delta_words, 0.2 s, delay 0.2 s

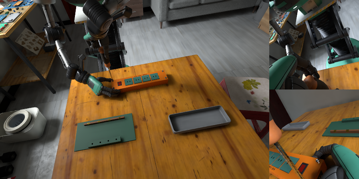R -159 533 476, 78 55 31, 37 0 -93, 68, tips 15 6 124, 23 90 125, 6 88 125, -10 43 56, -22 42 51. L -165 340 499, -3 100 2, 53 4 -85, 24, tips 14 -27 124, 23 -65 125, 6 -67 126, -10 -43 56, -21 -38 54. Base. Camera 1237, -8 77 64, 99 10 0

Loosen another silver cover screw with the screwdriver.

R right 0 tipaway 0 close 14t503530497i499484500m500483497r500499500l501500500 L down 2 away 3 ccw 47 close 15t503473491i498512496m499515494r500500500l501500500 B500500500
